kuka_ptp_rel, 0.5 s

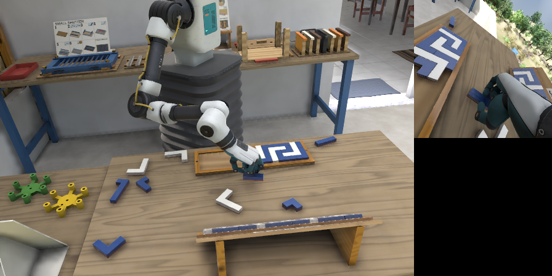R joints -3 35 107 46 -66 -18, 427 -336 871, 0 0 -100, 89 45 0, 8, tips 18 30 107, 18 62 108, 6 45 63, -10 43 56, -22 42 50. Torso joints 423. Base. Camera 863 -1068 1536, -54 66 -52, 80 59 -8

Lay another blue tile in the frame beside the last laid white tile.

PTP_REL {A1 -8.07, A2 -8.51, A3 12.19, A4 -2.68, A5 -6.73, A6 -10.46}
GRIP(0.0)
